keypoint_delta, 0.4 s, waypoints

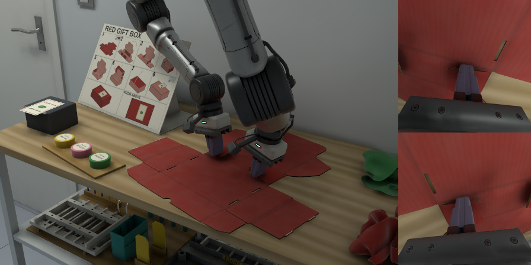R 150 594 1067, -15 98 16, -66 -22 72, 0. L 46 595 1182, 15 98 -16, -66 22 72, 0. Base. Camera 1472, 0 42 91, 100 0 0

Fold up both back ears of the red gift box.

R494498506511501489511504489 L505497492490502514490505514 B500500500
